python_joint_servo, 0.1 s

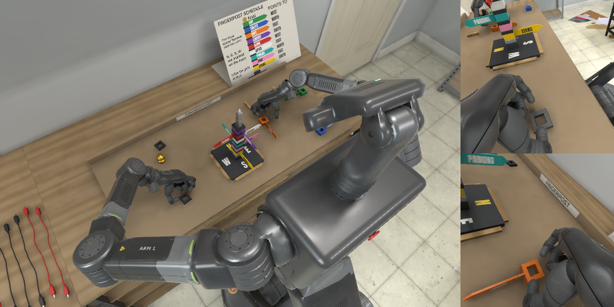R joints 48 54 -62 83 99 -50 -24, 479 -244 42, -21 24 -95, 76 65 0, 25, tips 16 19 106, 16 75 108, 6 44 74, -9 40 65, -21 39 57. L joints 63 52 -88 85 122 -67 -58, 363 208 38, -43 -5 -90, -12 99 0, 26, tips 16 -18 107, 16 -75 108, 6 -44 74, -10 -40 66, -21 -39 60. Torso joints 340. Base. Camera -76 328 1004, 43 -31 -85, -57 -82 1
right.servo_j([0.841, 0.940, -1.084, 1.445, 1.733, -0.871, -0.413])
right.gripper.move(0.025)
right.move_thumb(0.016, 0.019, 0.106)
right.move_index(0.016, 0.075, 0.108)
right.move_middle(0.006, 0.044, 0.074)
right.move_ring(-0.009, 0.040, 0.065)
right.move_little(-0.021, 0.039, 0.057)
left.servo_j([1.105, 0.908, -1.538, 1.475, 2.132, -1.170, -1.014])
left.gripper.move(0.026)
left.move_thumb(0.016, -0.018, 0.107)
left.move_index(0.016, -0.075, 0.108)
left.move_middle(0.006, -0.044, 0.074)
left.move_ring(-0.010, -0.040, 0.066)
left.move_little(-0.021, -0.039, 0.060)
torso.move(0.340)
base.move(0.000, 0.000, 0.000)

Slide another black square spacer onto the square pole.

right.servo_j([0.795, 1.021, -1.116, 1.589, 1.521, -0.670, 0.057])
right.move_thumb(0.016, 0.020, 0.106)
right.move_index(0.016, 0.076, 0.108)
right.move_ring(-0.009, 0.041, 0.066)
right.move_little(-0.021, 0.039, 0.059)
left.servo_j([1.105, 0.907, -1.538, 1.473, 2.133, -1.171, -1.015])
left.gripper.move(0.027)
left.move_thumb(0.017, -0.018, 0.107)
left.move_index(0.016, -0.076, 0.108)
left.move_ring(-0.010, -0.040, 0.065)
left.move_little(-0.021, -0.039, 0.059)
